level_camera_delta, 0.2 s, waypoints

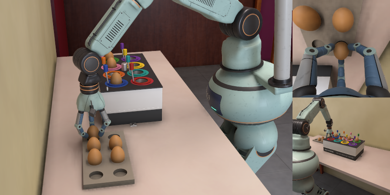R -186 610 1086, 0 100 1, -95 0 31, 38, tips 0 -27 147, 23 14 147, -23 13 147. Base. Camera 655, 0 41 91, 100 1 0

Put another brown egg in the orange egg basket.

R502428511499500501485t500506498i494496498m507496497 B500501500
